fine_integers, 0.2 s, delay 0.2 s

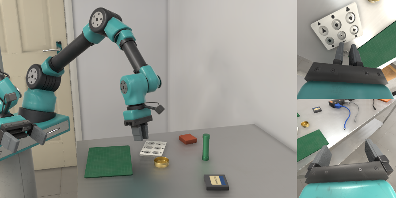R 572 -313 990, 94 3 -35, 10 -98 18, 94. L 703 65 896, 24 -11 -97, -19 -98 6, 18. Camera 1354 -868 1375, -53 80 -28, 84 55 -2
57246,-31324,99030,24911,2811,17404,9400,70321,6515,89638,30175,-2853,3766,1829

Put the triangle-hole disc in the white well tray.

57245,-31312,99031,24910,2813,17407,9400,74850,11383,90003,30840,-1962,3965,1619
